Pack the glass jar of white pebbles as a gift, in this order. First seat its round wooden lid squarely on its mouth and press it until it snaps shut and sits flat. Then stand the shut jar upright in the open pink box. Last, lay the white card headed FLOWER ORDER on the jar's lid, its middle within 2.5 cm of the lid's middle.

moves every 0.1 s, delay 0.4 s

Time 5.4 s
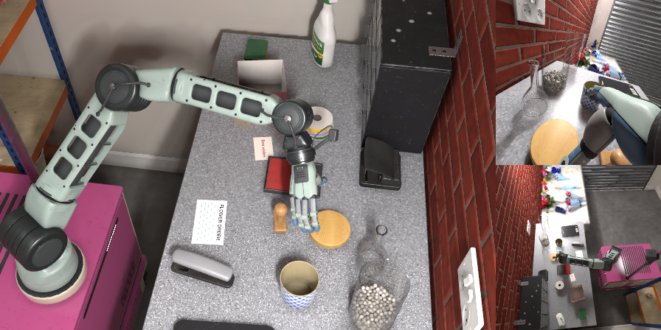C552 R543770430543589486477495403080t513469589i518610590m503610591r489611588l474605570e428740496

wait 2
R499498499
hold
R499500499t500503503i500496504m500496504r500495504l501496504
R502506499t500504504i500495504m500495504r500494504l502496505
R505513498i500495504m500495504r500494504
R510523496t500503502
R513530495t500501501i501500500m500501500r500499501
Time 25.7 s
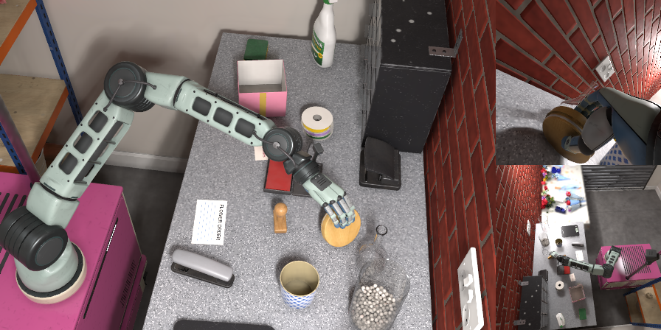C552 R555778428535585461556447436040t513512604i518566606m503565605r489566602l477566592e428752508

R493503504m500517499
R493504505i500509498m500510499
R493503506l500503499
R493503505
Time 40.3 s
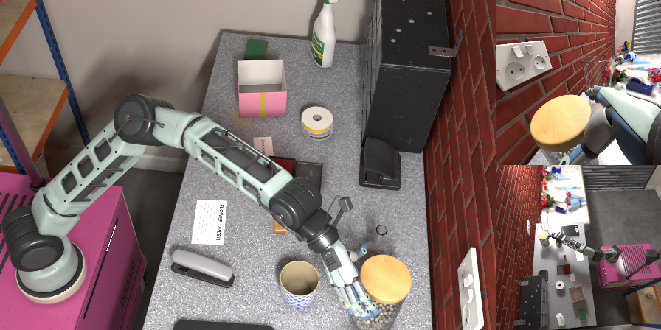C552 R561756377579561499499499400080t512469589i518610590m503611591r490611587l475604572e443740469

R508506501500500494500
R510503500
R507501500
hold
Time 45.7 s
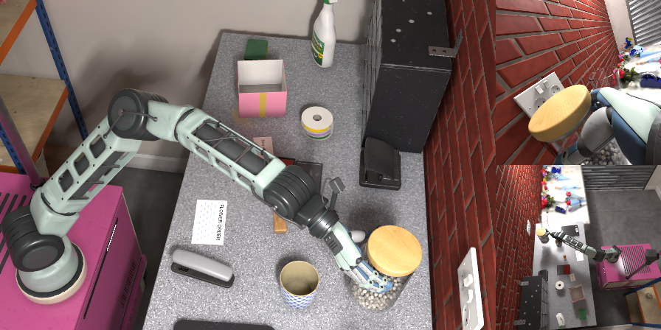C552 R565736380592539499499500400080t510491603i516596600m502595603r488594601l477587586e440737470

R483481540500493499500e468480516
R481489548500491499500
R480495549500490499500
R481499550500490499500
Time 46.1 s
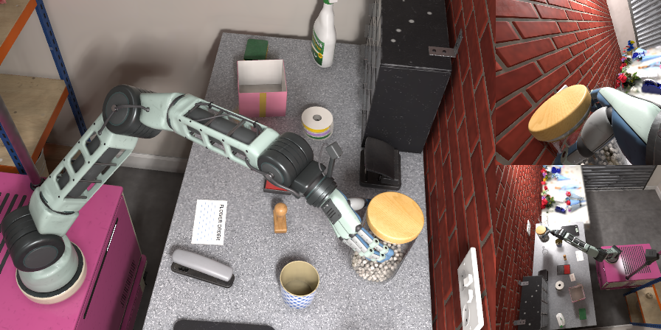C552 R562719388592539501501500400080t511491603i516596600m502595603r488593601l477587586e437735471

R480498550500490499500
R480498549500490499500
R481498549501490499500
R480498550501489499500
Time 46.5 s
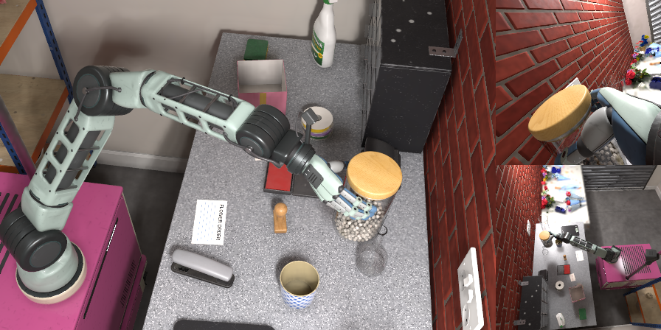C552 R555717409592538514515500401080t511491603i516596600m502595603r488593601l477587586e421726479

R480498550500489499500i501483505r502489503
R480498549500490498500
R481498549500490499500
R481498548500490499500
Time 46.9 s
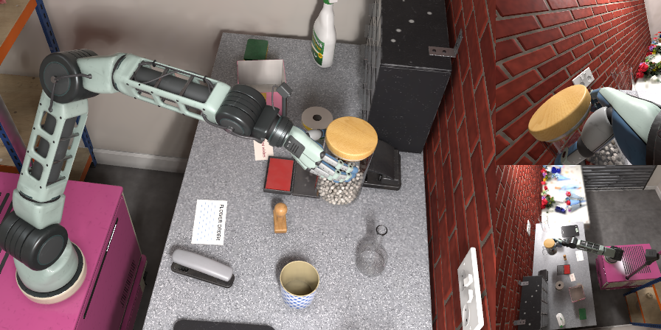C552 R547717431589536528530501405080t511491603i516596600m502595603r488593601l477587586e404719484

R481498550501490499500
R480499550501490499500
R481500549500490499500
R481501549500491499500
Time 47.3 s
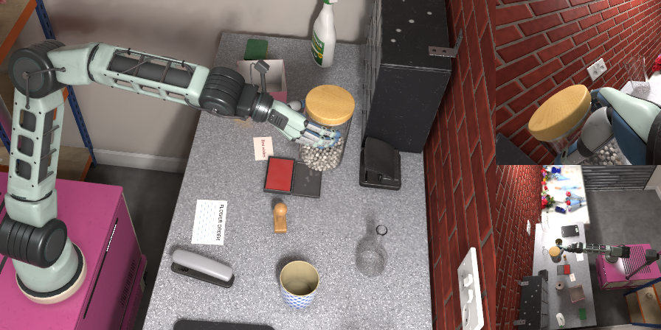C552 R539718453584535542544500410080t511491603i516596600m502595603r488593601l477587586e388714484

R481502549500491499500
R481504549500491499500
R481506548501492500500
R481507548500493500500
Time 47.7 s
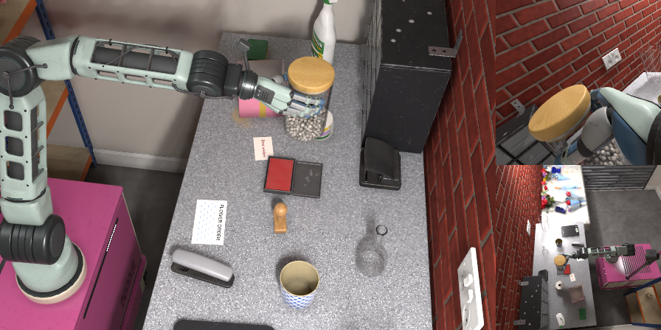C552 R531719476577533554557500418080t511491603i517596600m502595603r488593601l477587586e377711483

R481508549500492499500
R481508548500492499500t504534501m502485502
R481508548500493500500
R482508546500493500500
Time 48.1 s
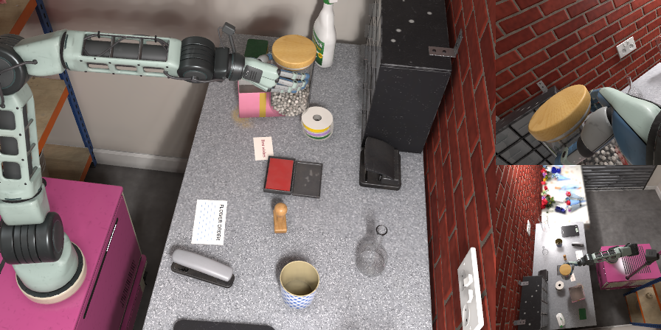C552 R524723498570533563567500425080t511491603i517596600m502595603r488593601l477587586e369711484

R483507542501493500500
R486505533501495500500
R488503528500496500500
R492501519500497499500
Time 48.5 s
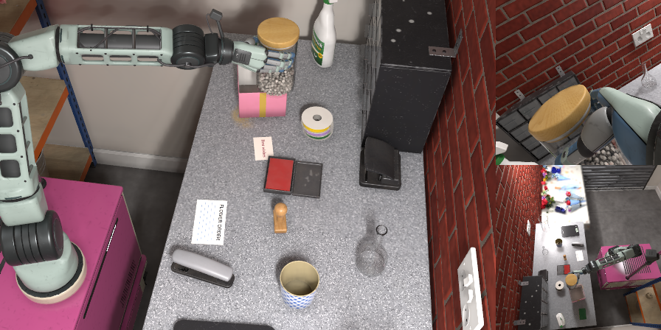C552 R516728520563533570575500433080t510491603i517595600m502595603r488593601l477587586e364712488

R494500513500498499500
R496498505500499500500
hold
hold
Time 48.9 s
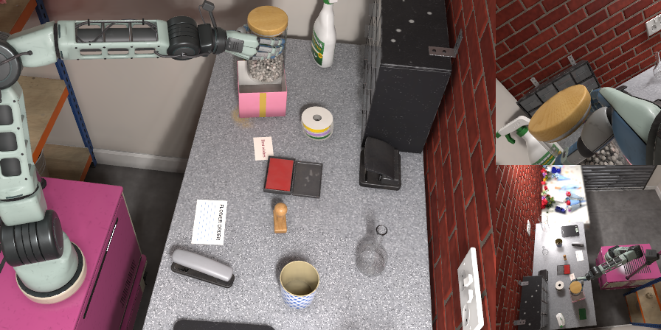C552 R511731535557533575579500439080t511491603i517595600m502595603r488593601l477587586e361713491

hold
hold
hold
hold
hold
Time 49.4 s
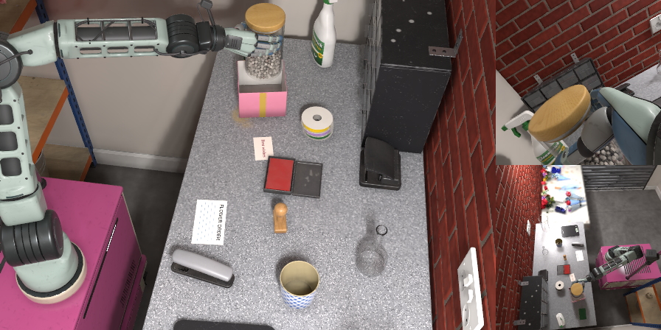C552 R510732538556533576580500440080t511491603i517595600m502595603r488593601l477587586e361714491

R499497498
Rt505534501i500484505m502484502r501488503
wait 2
R496504500501500499500
R494513500501500498500
R494521500
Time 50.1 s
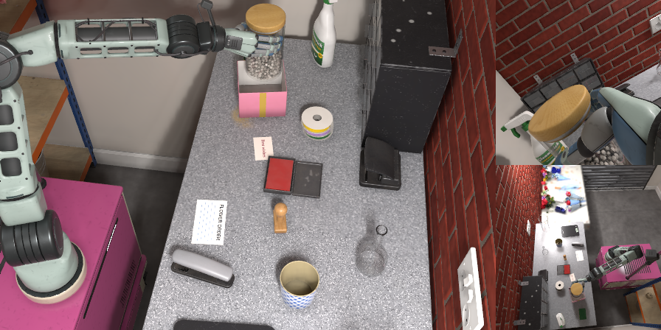C552 R510732537556533576580500440080t511491603i516596600m502595603r488593601l477587586e361714491

R496527499
R498531499
R499532499
R499529499
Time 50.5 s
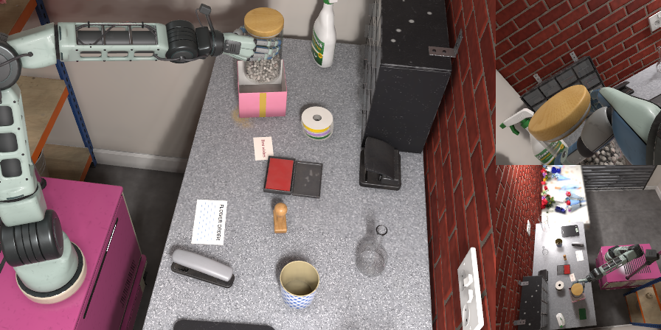C552 R509736538557531576580499440080t511491603i516596600m501594603r488593601l477587586e361713489

R499523499
R498517499
R498512499
R498508499
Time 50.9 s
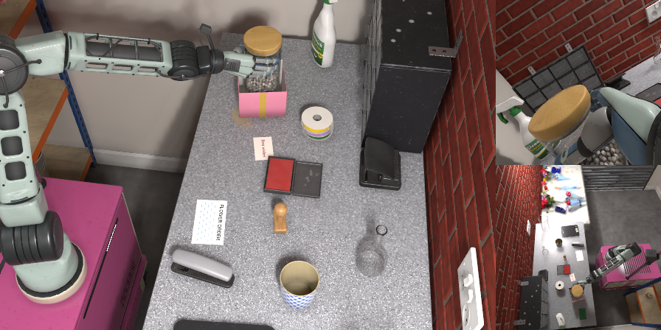C552 R509751538557531576580499440080t511491603i516596600m501594603r488593601l477587586e365710484

R498507499
R498503499t504533501r502488503
hold
hold
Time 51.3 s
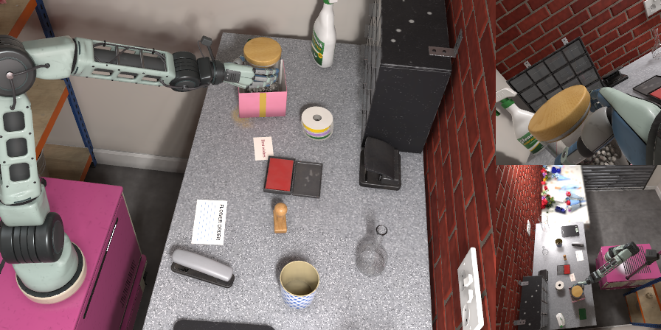C552 R509759538557531576580499440080t511491603i516596600m501594603r488593601l477587586e369710482

hold
Re498502506
Rt501533501i500485504e494505513
Re492506516
Re493507515
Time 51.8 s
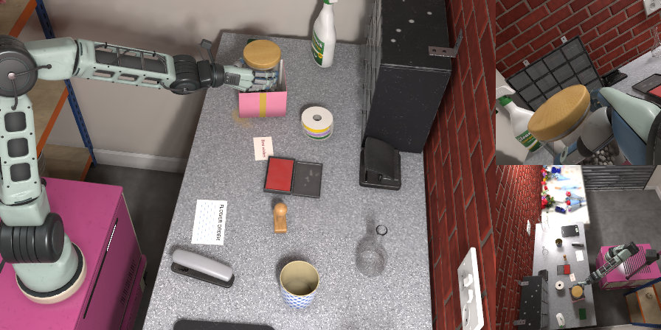C552 R508761538557531576580499440080t512491603i517595600m502594603r489593601l477587586e370710482

Re494506514
Re494507514
R499499500t501518503i500492503m501491502r501494502e495505511
R499498499t500502500i500499500m500499500r500499500l500501500e498502505
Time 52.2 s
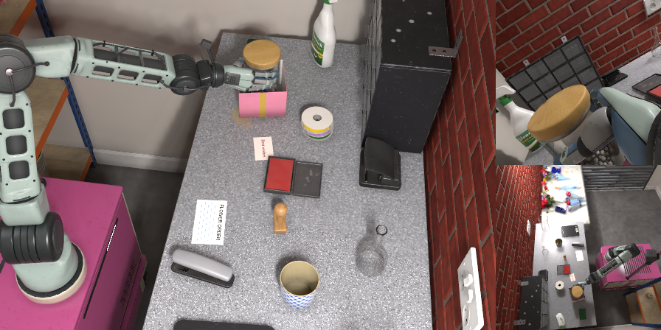C552 R508761538557531576580499440080t512491603i517595600m502594603r489593601l477587586e368712487

R499497499t500499500i500501499m500501499r500501499e499500500
Rt500498500i500503498m500503498r500503498l500502498e500500499
R497496496t501498500i500504498m500504498r500504498l500504497
R492494490t501495498i500508495m500507495r500507496l500507495
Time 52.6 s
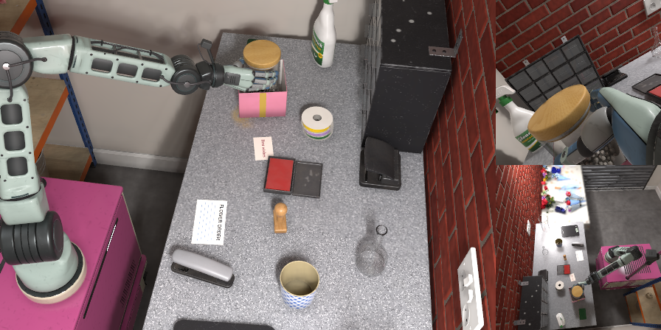C552 R508761538557531576580499440080t512491603i517595600m502594603r489593601l477587586e365714492

R487492484t502486491i501511492m501512490r501512492l499512490
R482488477t500481486m501511491l498513487
R479484473499501503500t499486489r501507494
R479480473498502507500t500494493i500502498r500505495l498506493
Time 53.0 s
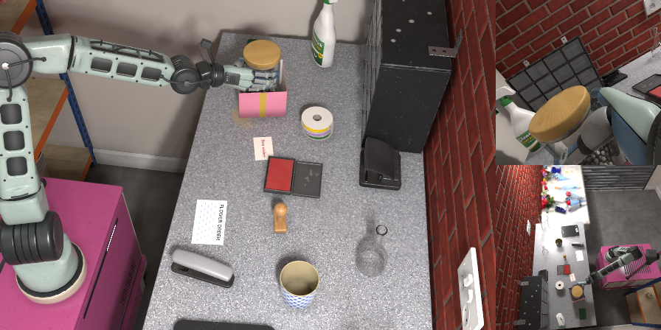C552 R508760537557531576580499440080t511486602i517598598m502597601r489596599l477589584e365714492

R482478474496502511500i500501499m501501499
R488480472495503514500l500501500
R492484469495504516500
R494490465495504516500
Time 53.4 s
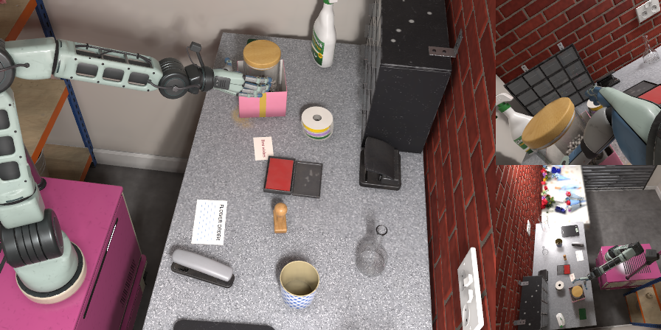C552 R501756528557533575580500440080t512470591i518609590m503609592r489607591l475603572e357710483

R496493463495504516500e504493477
R497494463494504516500e508493477
R497495461494504517500e510495482
R497496462495503517500
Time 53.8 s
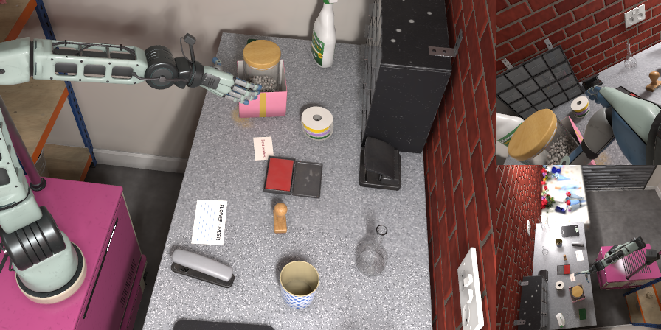C552 R495749515552548570576512436080t512469588i518610590m503610591r489611588l474605570e350707473

R497498462495503516500
R497501461494504516500
R497504460494504516500
R497509459495504516500
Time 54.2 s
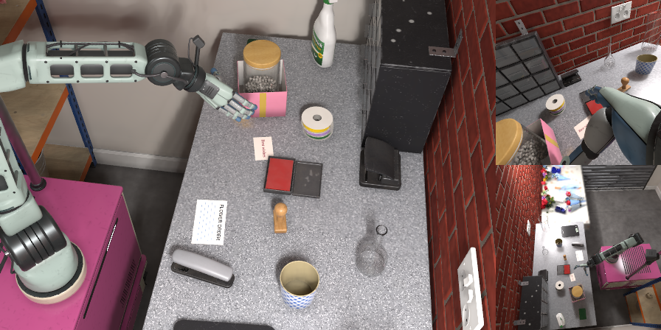C552 R494747498541566563567525430080t512469588i518610590m504610591r489611588l475604571e353704464

R497515457494504517500
R497519457494504517500
R497522457495504516500
R497524457495503515500
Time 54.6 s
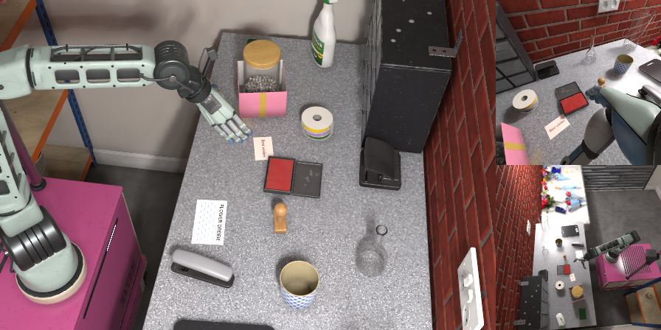C552 R492748481527579556556534424080t512469588i518610590m504610591r489611588l475604571e359703457

R497524458495503515500
R497522460495503515500
R498519467496503512500
R498513477497502508500
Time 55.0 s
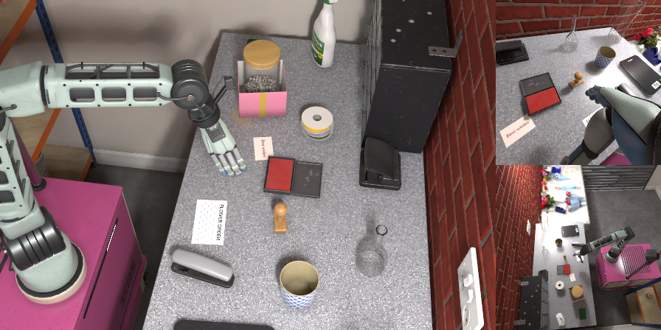C552 R490757462509587548541541418080t512469588i518610590m504610591r489611588l474604571e369702444

R498507487498501505500
R499502494e506502491
hold
hold
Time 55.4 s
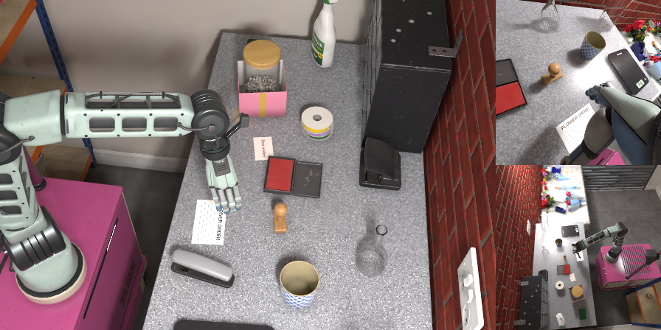C552 R489767444492590542528543414080t512469588i518610590m504610591r489611588l474604571e379703429

hold
hold
R499499501
R499499502
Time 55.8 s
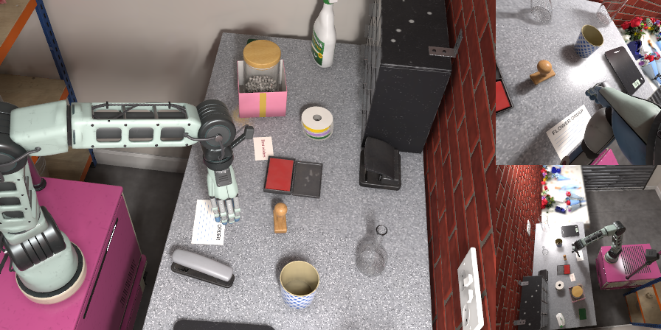C552 R488769440488590541526543413080t512469588i518610590m504610591r489611588l474604571e382704425

hold
R499499501
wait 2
Rt500500501i500500501
Rt501504504i499496505m499489504r500494503
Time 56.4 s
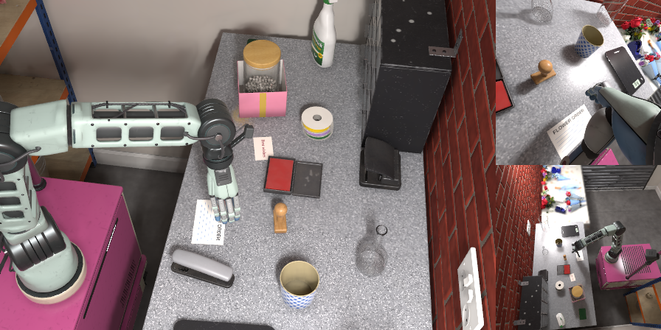C552 R488769441488591541526542413080t512469588i518610590m504610591r489611588l474604571e382704425

Rt501510509i497488510m500453503r500469510l501486512
Rt502515512i496483512m501433484r501433494l504454516
Rt501517511i496483510m502443471r502432469l507433495
Rm502470469r502456459l506443469
Rt499507503l504473463
Rl501494481
Rm500499498l501500495
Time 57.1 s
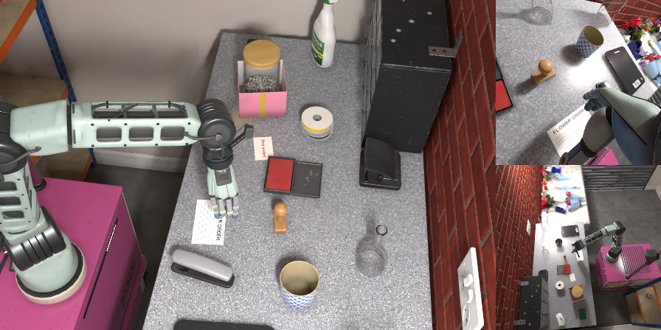C552 R488769441488591541526542413080t513477597i515600598m503567594r489578597l476589585e382704425

R498503501l501500498
R497511500r500500499
R497521500
R496530500l500500499
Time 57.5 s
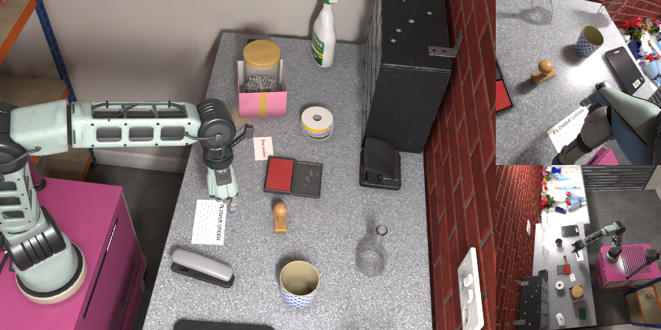C552 R488769441488591541526542413062t513489603i513589604m505537563r491534557l482532553e382704425

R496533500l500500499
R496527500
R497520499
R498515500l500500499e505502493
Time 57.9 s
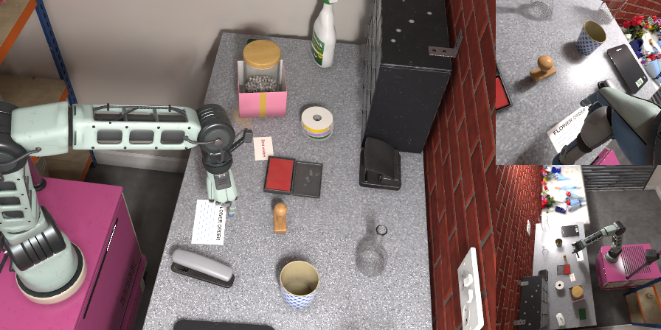C552 R488775441488591541526542413061t513489603i513589604m505537563r491534556l483532552e382704425

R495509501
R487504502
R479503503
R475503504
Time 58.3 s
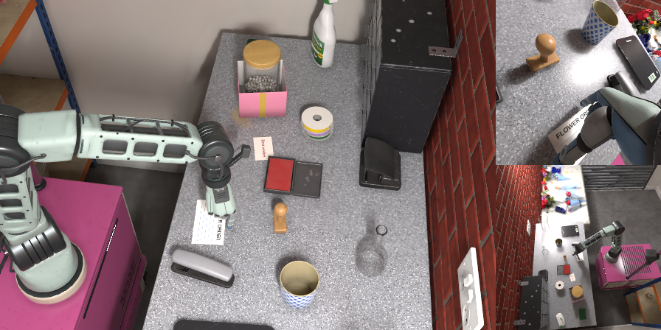C552 R487787441488591541526542413061t513489603i513589604m505537563r491534555l482532551e384704423

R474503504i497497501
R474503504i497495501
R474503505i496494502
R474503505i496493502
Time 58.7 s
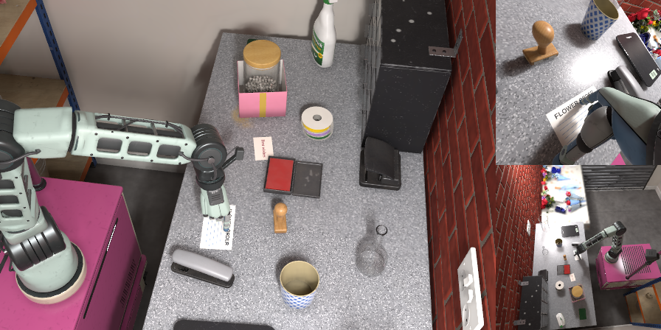C552 R482789441489591540527541413062t513489603i515592603m505537563r491534555l482532550e379703428

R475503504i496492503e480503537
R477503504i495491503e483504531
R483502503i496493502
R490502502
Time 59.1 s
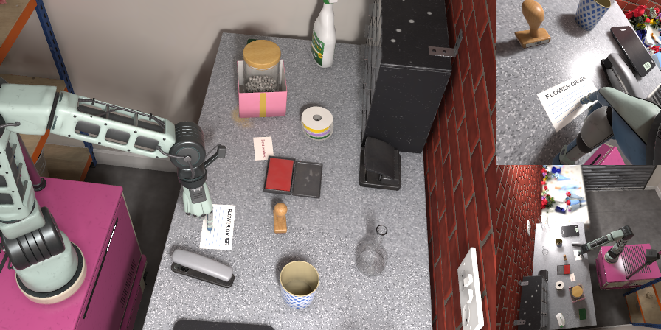C552 R472789443490591539527541413063t513489603i516593602m505537563r491534555l482532550e368702446

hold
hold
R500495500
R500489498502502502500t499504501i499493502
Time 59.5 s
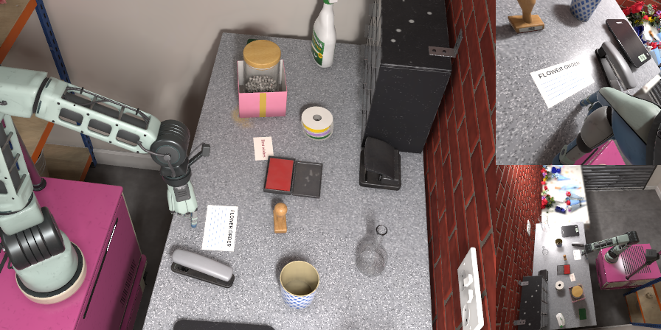C552 R464789444489591539527541413061t513489603i512589604m505537563r491534555l482532550e360703460

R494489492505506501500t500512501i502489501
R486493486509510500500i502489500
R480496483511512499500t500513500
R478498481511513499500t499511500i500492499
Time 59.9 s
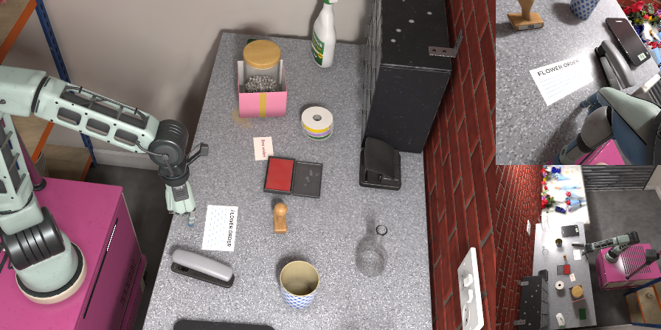C552 R463789444489591540526541413059t513489603i511585605m505537563r491534555l482532550e360703460

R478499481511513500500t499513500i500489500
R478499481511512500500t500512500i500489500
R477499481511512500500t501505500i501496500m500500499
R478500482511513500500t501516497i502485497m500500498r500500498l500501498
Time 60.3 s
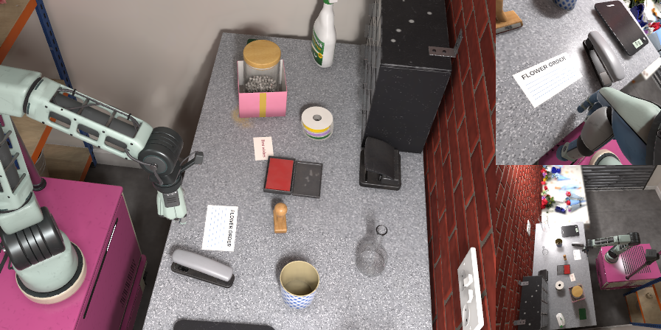C552 R459785439495586551515551415040t513502604i512573605m505537563r491534555l482532550e357704463

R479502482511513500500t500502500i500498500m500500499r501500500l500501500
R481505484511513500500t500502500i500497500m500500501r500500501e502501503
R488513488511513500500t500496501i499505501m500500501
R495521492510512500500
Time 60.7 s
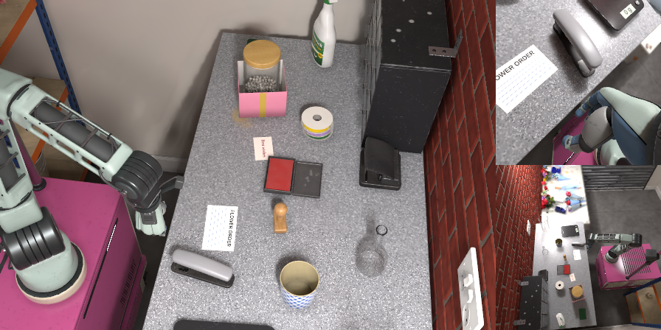C552 R450785431506576565500565424022t513515605i513563605m505537563r491534555l482532550e353705466

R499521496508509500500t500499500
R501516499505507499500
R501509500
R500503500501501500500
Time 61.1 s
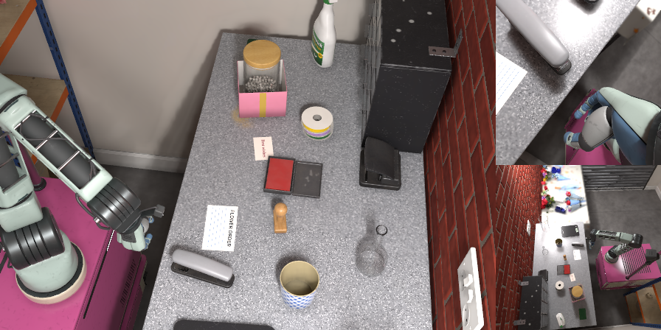C552 R443788425521564574486577437016t513519604i513558605m505537562r492534556l482533550e354705467

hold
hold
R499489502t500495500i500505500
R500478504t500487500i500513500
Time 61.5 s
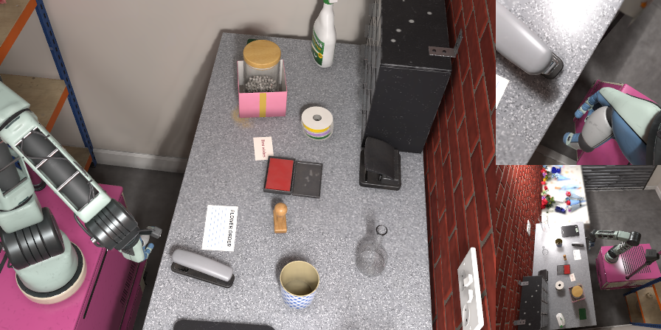C552 R443795423529557576480582446017t513518604i513560605m505537562r491534556l482533550e356704462

R506467508498499500500t500479500i500521500
R515461511495497501500t500476499i500523499
R530468513491493501500i500517498
R545478513487491502500
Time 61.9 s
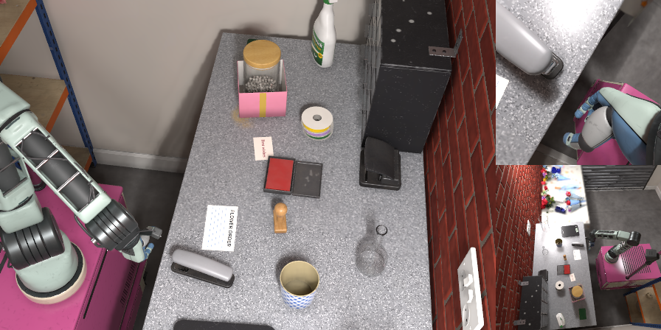C552 R443794424529557577480582447019t513517604i513561605m505537562r491534556l482533550e356704462

R552485513486490502500t500497499
R553488514486489502500
R553489515485489503500
R552488515485489502500
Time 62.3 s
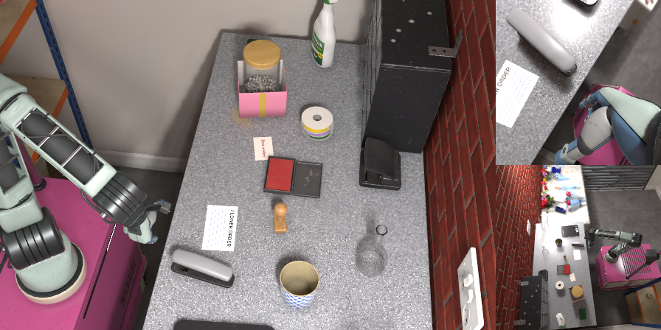C552 R451780428524563573482577439057t513492604i513587604m505537562r491534556l482533550e355704464

R550488514486490501500
R546490513487491501500
R535493510490493501500e543512463
R523495507493495500500e530510479
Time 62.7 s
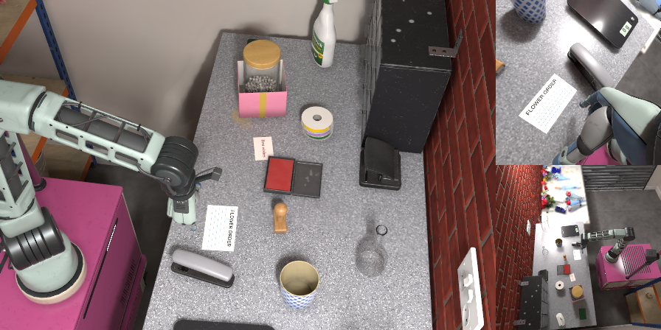C552 R473775433509579560490561421059t513490603i513587605m505537562r491534556l482533550e367701444

R510497503497498500500
R502498502
hold
hold
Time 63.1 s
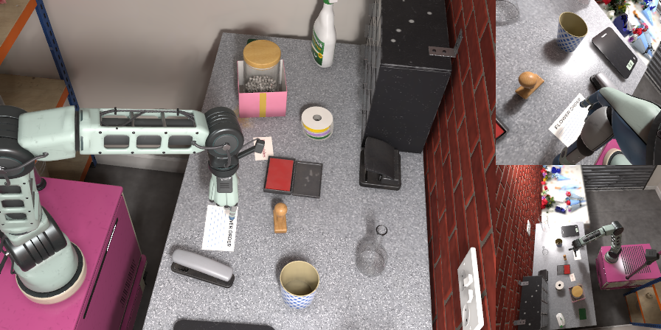C552 R493771438500589545501545411060t513489603i513587604m505537562r491534556l482533550e388705422

hold
hold
hold
hold
hold
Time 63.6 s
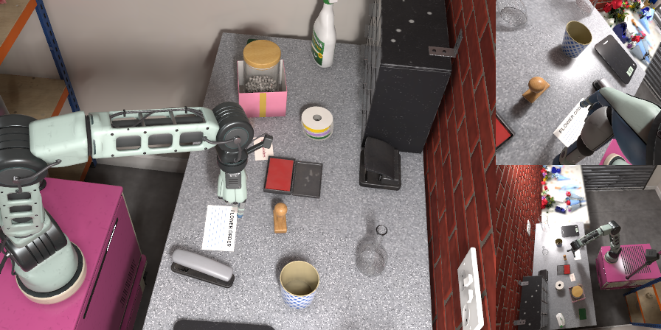C552 R496771438499591542502542409060t513489603i513588604m505537562r491534556l482533550e391707419

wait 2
R499508500
R499518500
R499527500
R499533501
R499528501
R499519500
R498513500
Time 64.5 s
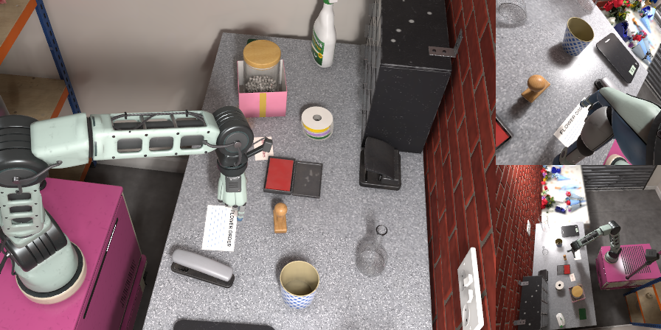C552 R496775438499591542502542409060t513489603i513588604m505537562r491534556l482533550e392707419

R495510501e499500498
R486505502e490496503
R479502503
R475502505
